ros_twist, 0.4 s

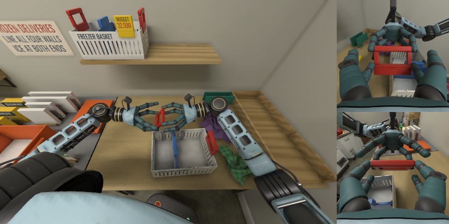R 411 148 185, -39 88 -26, 92 37 -12, 87, tips 19 -52 131, 19 52 131, -19 52 132, -19 -53 132. L 396 186 190, 36 -92 -14, -92 -38 13, 112, tips 19 77 126, 19 -77 126, -19 -50 133, -19 50 133. Base. Head 20 48. Camera 127 29 569, 62 23 -75, 35 -94 0

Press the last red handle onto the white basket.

right_twist: {linear: {x: 0.001, y: 0.001, z: -0.002}, angular: {x: 0.00, y: 0.00, z: 0.00}}
right_gripper: {position: 0.089}
right_thumb: {thumb_x: 0.000, thumb_y: -0.012, thumb_z: 0.000}
right_index: {index_x: 0.000, index_y: 0.011, index_z: 0.000}
right_middle: {middle_x: 0.000, middle_y: -0.033, middle_z: -0.002}
right_ring: {ring_x: 0.000, ring_y: 0.030, ring_z: -0.002}
left_twist: {linear: {x: 0.000, y: 0.000, z: 0.000}, angular: {x: 0.00, y: 0.00, z: 0.00}}
left_gripper: {position: 0.112}
left_thumb: {thumb_x: 0.000, thumb_y: 0.000, thumb_z: 0.000}
left_index: {index_x: 0.000, index_y: 0.000, index_z: 0.000}
left_middle: {middle_x: 0.000, middle_y: 0.000, middle_z: 0.000}
left_ring: {ring_x: 0.000, ring_y: 0.000, ring_z: 0.000}
cmd_vel: {linear: {x: 0.000, y: 0.000}, angular: {z: 0.000}}
head: {pan: 0.00, tilt: 0.00}
